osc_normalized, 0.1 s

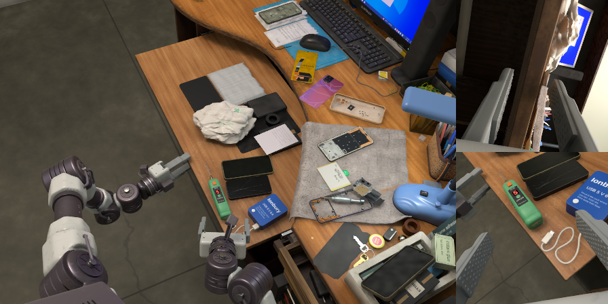R 456 274 740, 48 69 -54, 82 -57 0, 104. L 508 573 647, 99 12 -1, 1 0 100, 44. Camera 147 -228 1833, 32 51 -80, 84 -54 0

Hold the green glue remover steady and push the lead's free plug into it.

[-0.001, 0.001, 0.000, 0.000, 0.000, 0.001, -1.00, -0.060, -0.011, 0.041, -0.016, 0.069, -0.029, 0.06]
